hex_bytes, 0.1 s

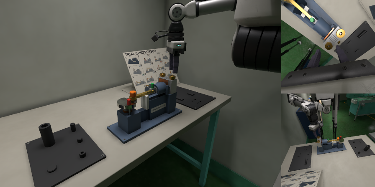R 144 161 679, 0 100 0, -6 0 100, 50. Base. Camera 382, -1 38 93, 100 2 0

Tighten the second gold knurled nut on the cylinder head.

7C67B670B8008008004A8800800800
